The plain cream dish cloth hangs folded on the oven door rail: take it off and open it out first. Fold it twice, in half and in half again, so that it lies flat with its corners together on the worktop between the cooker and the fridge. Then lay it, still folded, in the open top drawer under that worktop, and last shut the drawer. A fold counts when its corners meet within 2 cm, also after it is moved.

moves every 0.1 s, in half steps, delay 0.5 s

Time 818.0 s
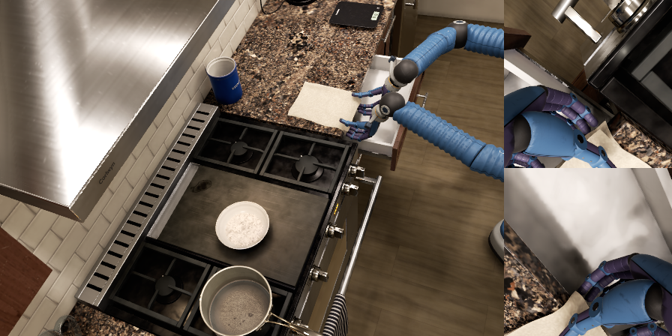C552 R551848581407532519530595487055t515507644i523577642m506577642r490578637e667845657 L535847548418535545468406514055t515493644i523423642m506423642r489422638e663813449

R498496502 L498496500
R500492500 L500494502
R500490500 L502492500e501494524
R502488498 L504490498e501486520
R504488498t499500500i500499500m500499500r500499500 L504488496t500501500i500501500r500501500e503488518
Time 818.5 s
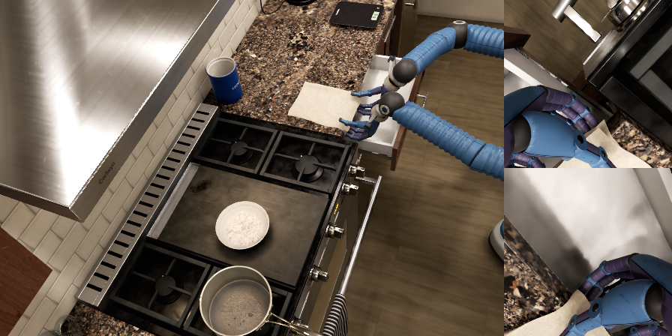C552 R550848582407532519530595487056t515506644i523577642m506578642r490578637e667845657 L535847548418535545468406514056t515493644i523423642m506423642r489422638e663813449

R506486498500500502500 L506486498
R508486498 L510488496502500502500t500499500i500502500m500501500r500502500
R510488496500500504500m500499500r500499500 L512490495502500504500t500499500i500501500
R510486494502500504500t500502500i500499500m500499500r500498500 L510490496t500499500i500502500m500502500r500502500
R510484496502500504500t501503501r500496500 L508488498502500504500t500497501m500501500r500504500
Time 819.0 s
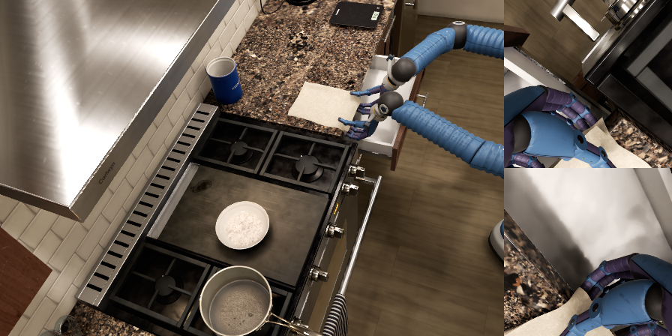C552 R550847582407533519531594487056t515506644i523577642m506578642r490578637e666845656 L534846548418535545468406514056t515493644i523423642m506423642r489422638e663810450

R508484496502500506500t501509502i500495500m500498500r500495500 L506486496502500506500t500492501i500504499m500502499r500506500
R506486498502500506500t500502500i500498500m500497500r500498500 L506488496502500506500t500498500i500502500m500502500r500501500
R504486498502500506500t500503500i500498500m500499500r500497500 L508488498502500506500t500495501i500504500m500502500r500502500
R504486498502500506500t500510500i499495499m500496499r500497500 L504488498502500506500t500501500i500500501m500500501r500499500
R502488498502500506500t500501499i500497500m500498500r500498500 L502488500502500506500t500499500i500502500m500503500r500502500
